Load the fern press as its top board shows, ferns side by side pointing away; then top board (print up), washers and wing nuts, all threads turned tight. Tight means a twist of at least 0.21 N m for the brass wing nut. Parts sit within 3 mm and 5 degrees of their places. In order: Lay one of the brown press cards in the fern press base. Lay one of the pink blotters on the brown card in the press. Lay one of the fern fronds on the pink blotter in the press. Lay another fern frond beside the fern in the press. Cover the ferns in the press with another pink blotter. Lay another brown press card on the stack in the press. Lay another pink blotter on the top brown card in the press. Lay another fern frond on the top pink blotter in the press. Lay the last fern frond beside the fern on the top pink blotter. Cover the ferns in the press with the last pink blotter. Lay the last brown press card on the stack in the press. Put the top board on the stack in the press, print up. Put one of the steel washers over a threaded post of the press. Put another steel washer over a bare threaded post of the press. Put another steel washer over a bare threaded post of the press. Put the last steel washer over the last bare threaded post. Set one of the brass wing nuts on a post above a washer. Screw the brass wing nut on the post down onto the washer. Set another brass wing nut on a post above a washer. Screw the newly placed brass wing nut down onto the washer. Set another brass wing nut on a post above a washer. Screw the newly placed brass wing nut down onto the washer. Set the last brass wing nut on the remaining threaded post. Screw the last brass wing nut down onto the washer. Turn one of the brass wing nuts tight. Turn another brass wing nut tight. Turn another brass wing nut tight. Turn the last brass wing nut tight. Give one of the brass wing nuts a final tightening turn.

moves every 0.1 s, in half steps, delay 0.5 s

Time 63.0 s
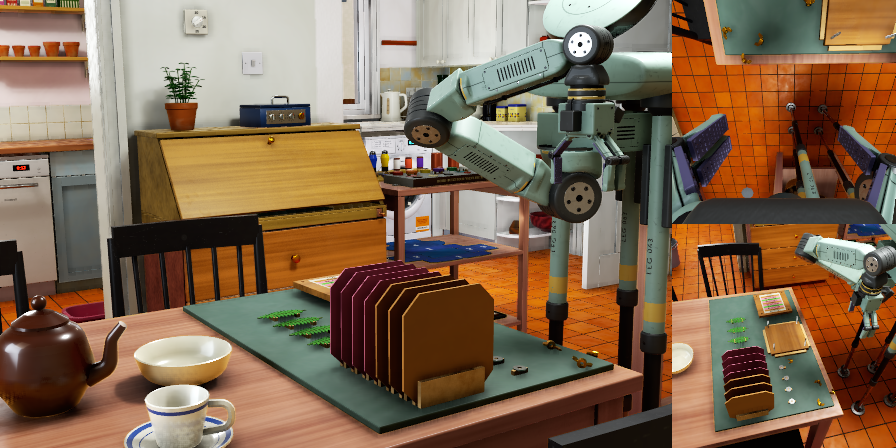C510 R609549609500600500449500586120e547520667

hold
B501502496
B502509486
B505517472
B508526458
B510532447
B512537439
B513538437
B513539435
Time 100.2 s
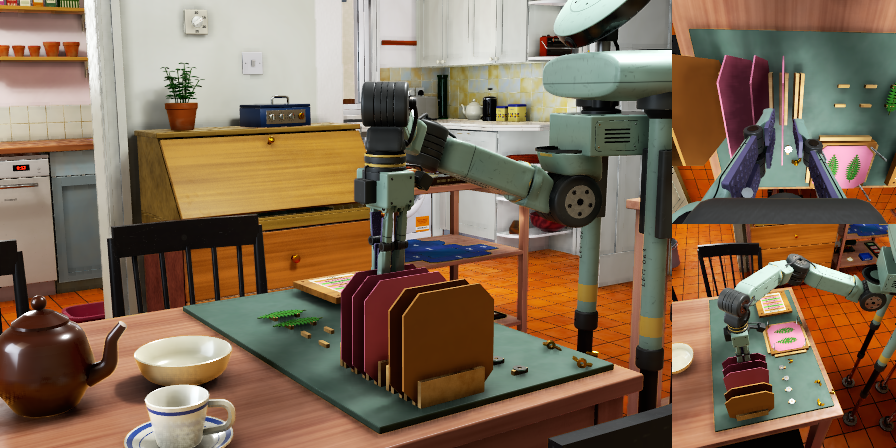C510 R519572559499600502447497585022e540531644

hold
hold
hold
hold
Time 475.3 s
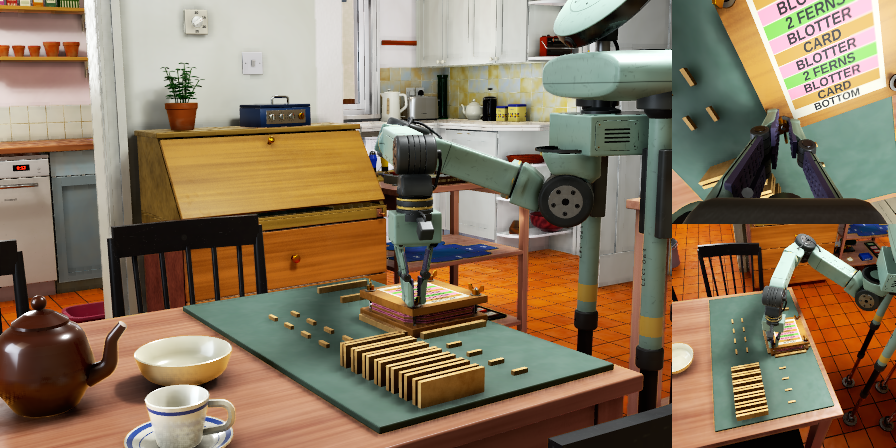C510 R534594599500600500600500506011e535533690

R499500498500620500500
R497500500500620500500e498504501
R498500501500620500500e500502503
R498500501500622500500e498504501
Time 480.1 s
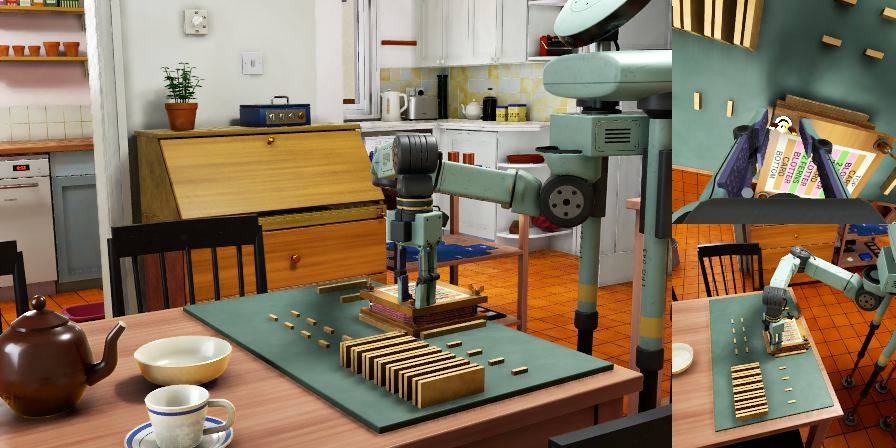C510 R534594599500600500422500562038e531548688

R500500500500502500483
hold
hold
hold
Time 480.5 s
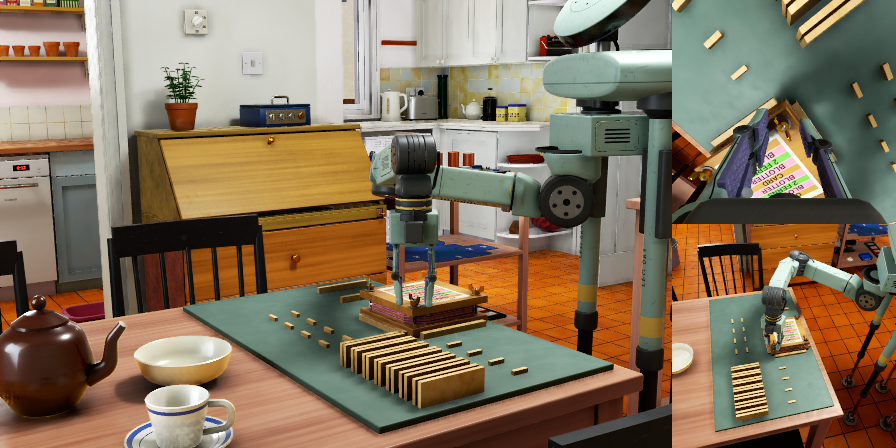C510 R534594599500600500400500506038e531552688

hold
hold
hold
hold
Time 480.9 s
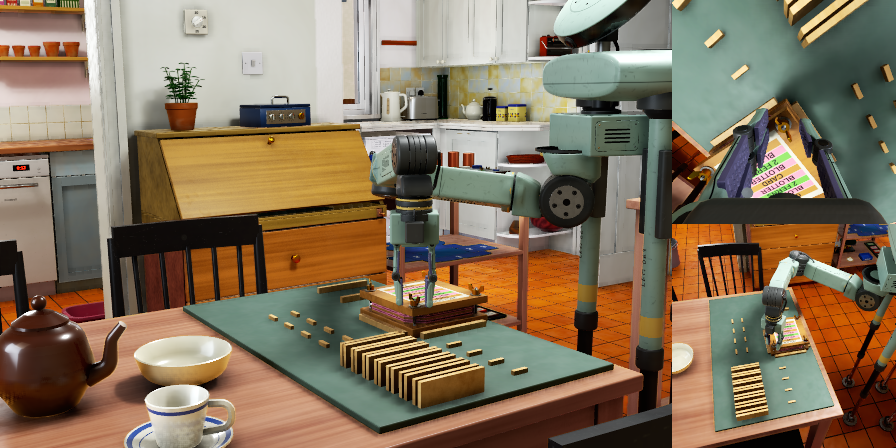C510 R534594599500600500400500506038e531552688

R500500500500502500479
R500500500500534500500
R500500500500580500500
R498500501500612500500
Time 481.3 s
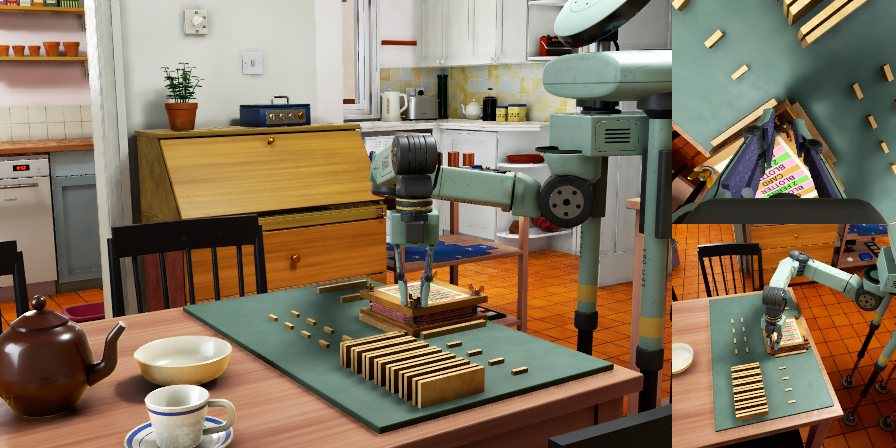C510 R534594599500600500400500506022e531552688

R500500500500622500500
R500500500500620500500
R500500500500620500500
R500500500499622498500
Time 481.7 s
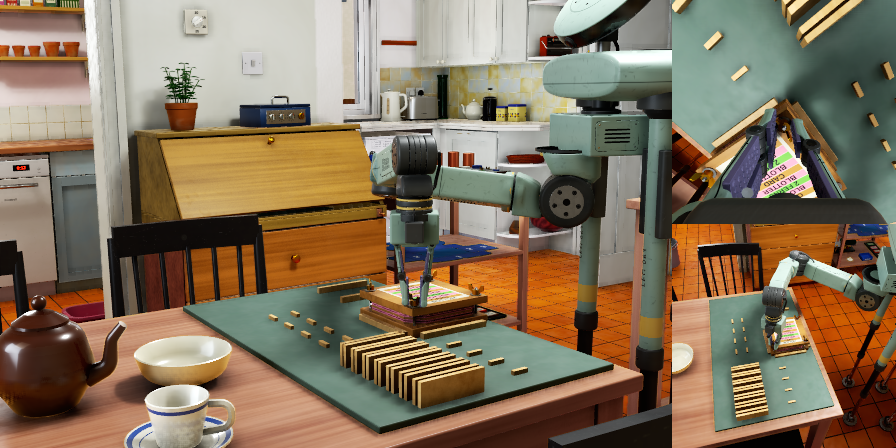C510 R534594599500600500401500514016e531551688

R500500500499620498500
R500500500498622501500
R502500499498622501500
R502500499498622501500
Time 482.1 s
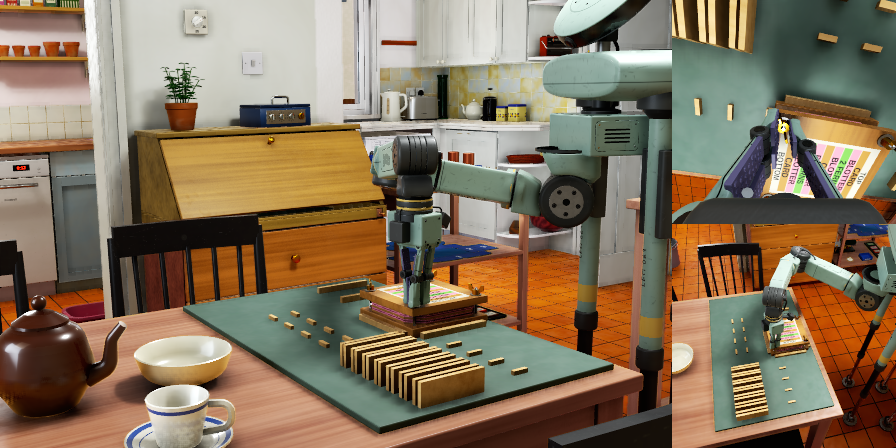C510 R534595599500600500442500581011e532546689

R502500499498622501500
R500500500498622501500
R500500500498622501500e504488502
R500500500498622501500
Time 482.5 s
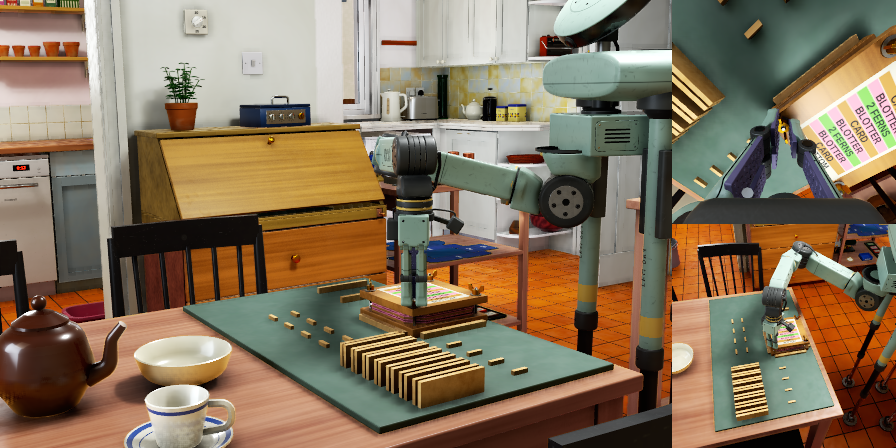C510 R534595599500600500523500597011e533541689

R499500498500622500500e500500500
R499500498500620500500e499504498
R499500498500622500500
R499500498500622500500e499502498
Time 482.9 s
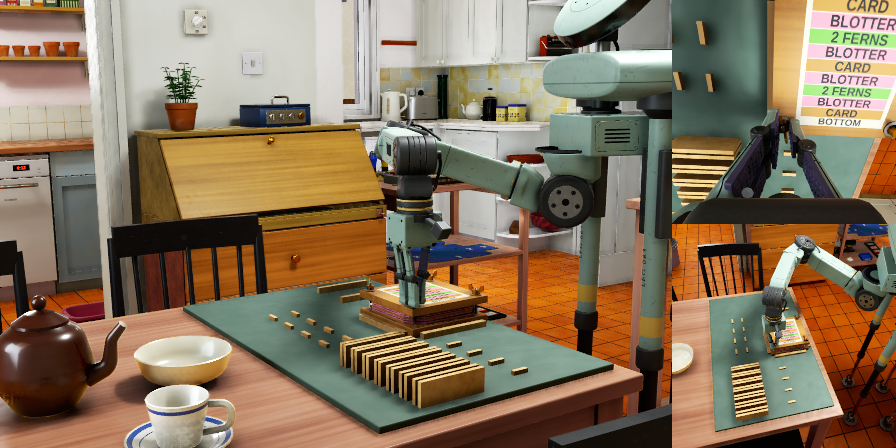C510 R534595599500600500588500547011e535534690

R500500500500622500500e500500500
R500500500500624500500e497510502
R500500500500622500500e500500500
R500500500500620500500e502494499
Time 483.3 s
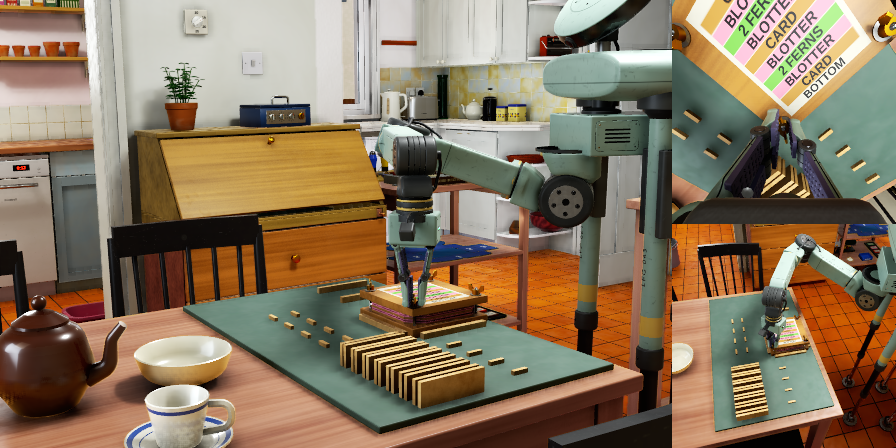C510 R534595599500600500593500464011e535534689

R500500500500622500500e499502498
R500500500500622500500e500500500
R500500500500624500500
R500500500500624500500
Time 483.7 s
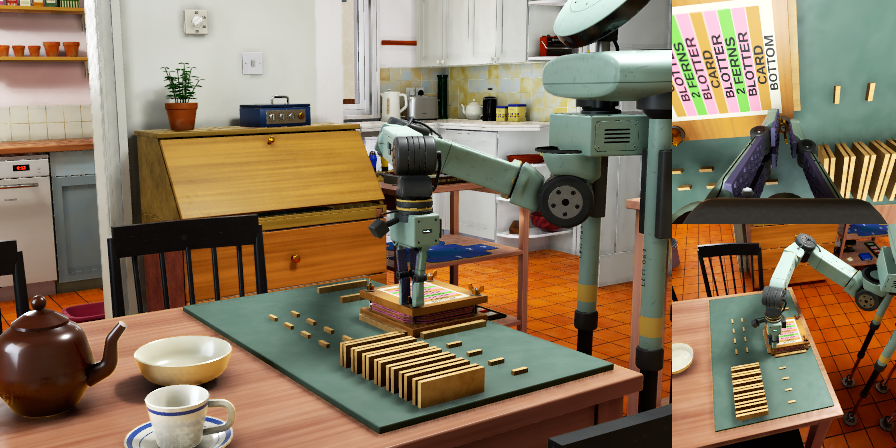C510 R534595599500600500534500406011e535533689

R500500500500622500500
R500500500500588500500
R500500500500542500500
hold
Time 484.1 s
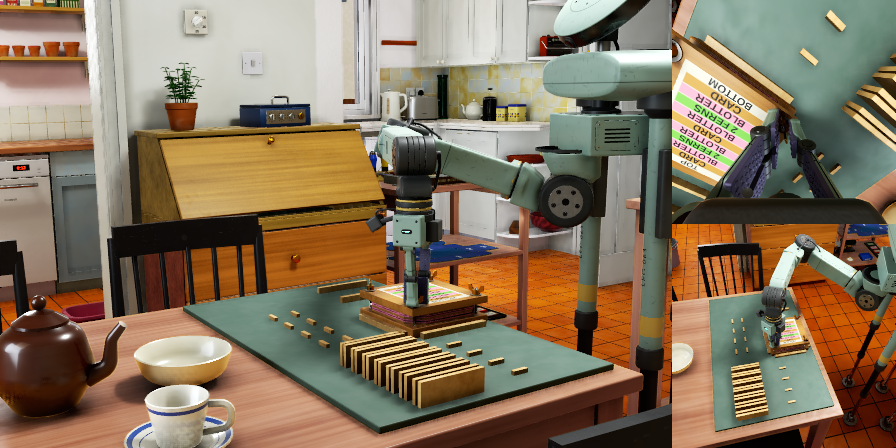C510 R534595599500600500453500412011e535534690

hold
R500500500500500500512
hold
hold
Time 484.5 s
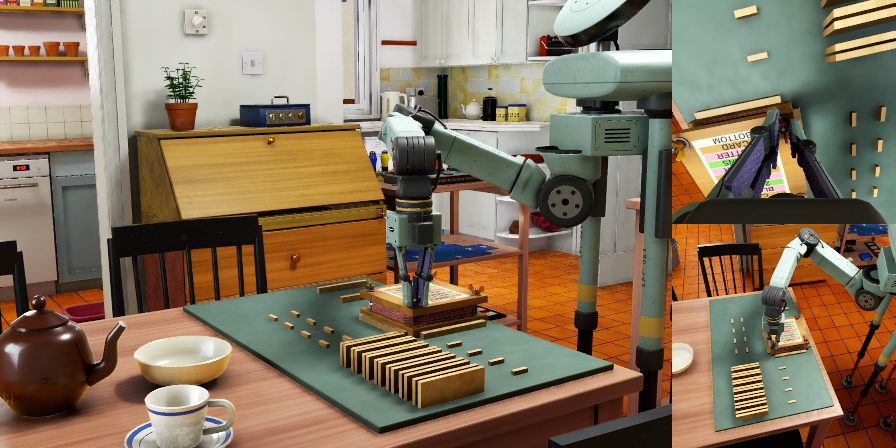C510 R534595599500600500404500471011e538526689

hold
R500500500500498500515
R500500500500466500500
R500500500500420500500e487534502
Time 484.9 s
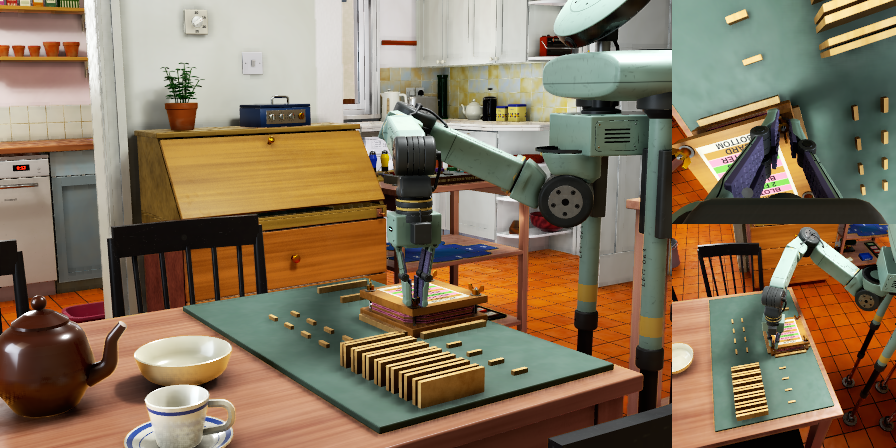C510 R534595599500600500403500476011e538526689

R500500500500388500500
R500500500500380500500
R500500500500380500500
R502500499500380500500
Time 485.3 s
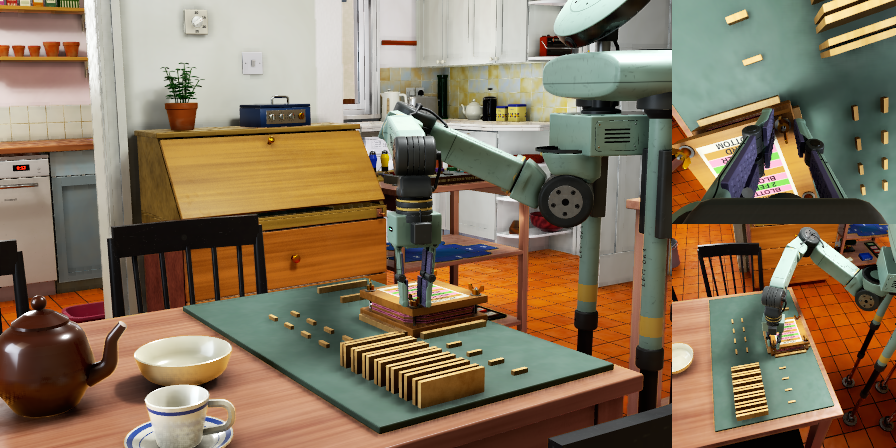C510 R534595599500600500403500476026e538526689

R502500499501380502500
R502500499501380502500
R500500500500378500500e489538498
R500500500500378500500
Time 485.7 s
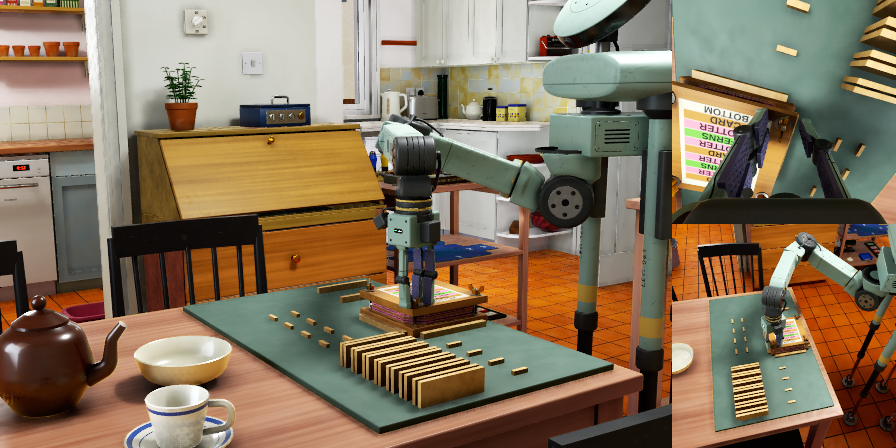C510 R534595599500600500439500421038e536533690

R501502502500378500500
R500500500501378502500
R498500501501380502500
R500500500500380500500
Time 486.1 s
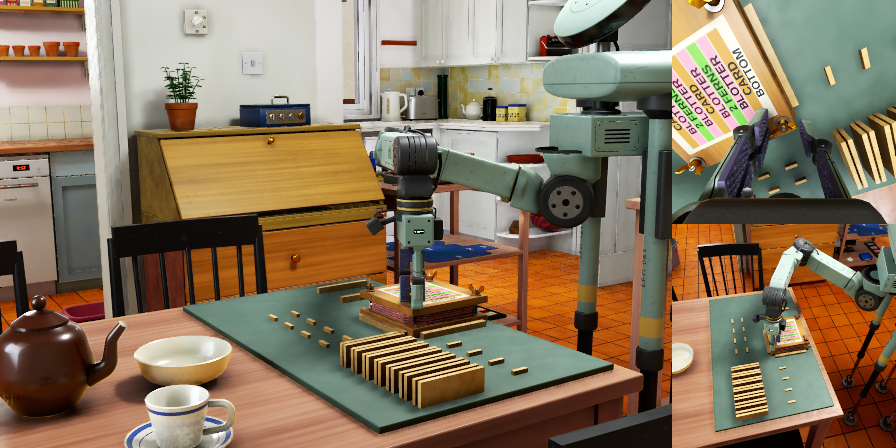C510 R534595599500600500519500402038e534539689

R501500502500380500500e500500500
R500500500500378500500
R498498501501382502500
R500500500500380500500e499508498
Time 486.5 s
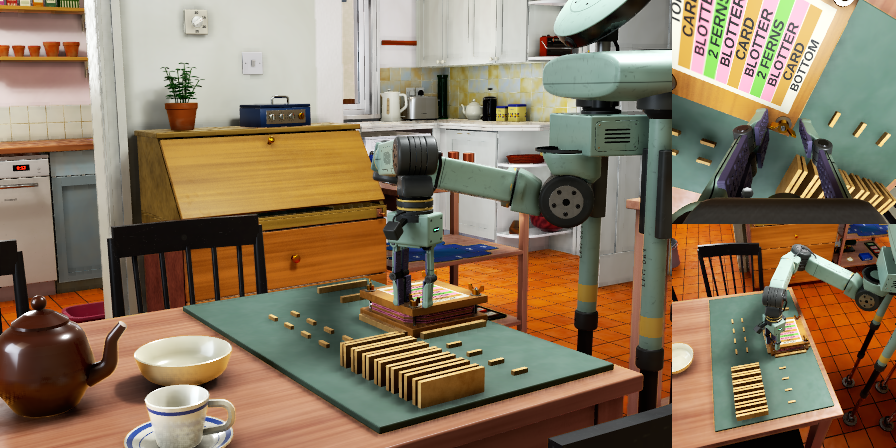C510 R534595599500600500587500450038e532545689

R500500500500380500500e503486505
R498500501500378500500
R498500501501378502500
R500500500501378502500e499502496
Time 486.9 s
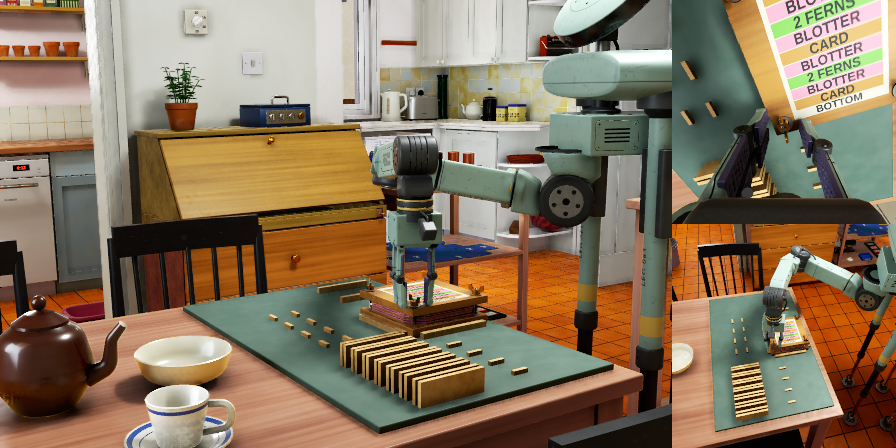C510 R534594599500600500595500532038e532547689

R500500500501380502500e503486500
R498498501500380500500
R500500500502378499500
R499500498502380499500
